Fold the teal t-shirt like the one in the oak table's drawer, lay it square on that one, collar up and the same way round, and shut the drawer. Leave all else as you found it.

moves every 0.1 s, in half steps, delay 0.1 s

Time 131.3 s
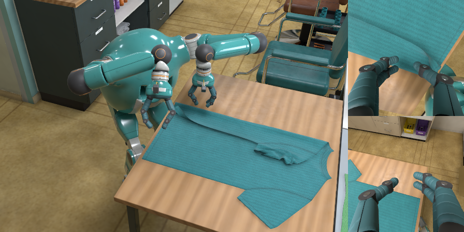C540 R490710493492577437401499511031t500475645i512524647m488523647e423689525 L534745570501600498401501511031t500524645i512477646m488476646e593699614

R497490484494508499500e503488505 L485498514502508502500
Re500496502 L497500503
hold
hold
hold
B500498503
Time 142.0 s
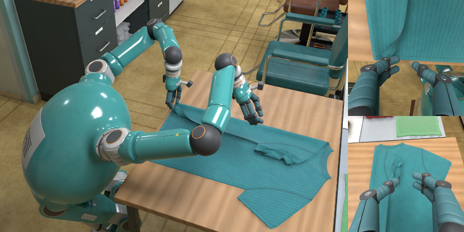C540 R579716507554581478463500407027t500477645i512522647m488522646e527691451 L502747567500600500463500407024t500521644i512480646m488479646e485698639

R510546426508498519500 L478512437t500506503i500496502m500497502
R509548422506500519500 L478514435e526488449
R509550420507500521500 L478514435
R509552420509500521500 L477514433
R511552420509500521500 L477514433t500501500
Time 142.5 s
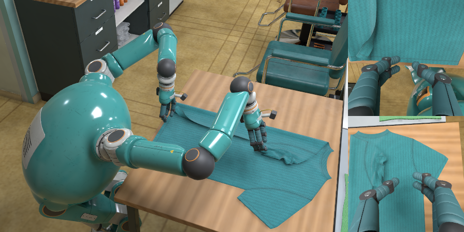C540 R581731485536592486464500407028t500477645i512522647m488522647e519701433 L496751549500600501464501407025t500522646i512479647m488479647e494695620

R511552420507500521500 L477514433
R509550420506500519500 L478516435498498500500
R509550422506500519500 L478514435
R510548424506500519500e484508481 L476512438
R508548426506500519500 L479514441
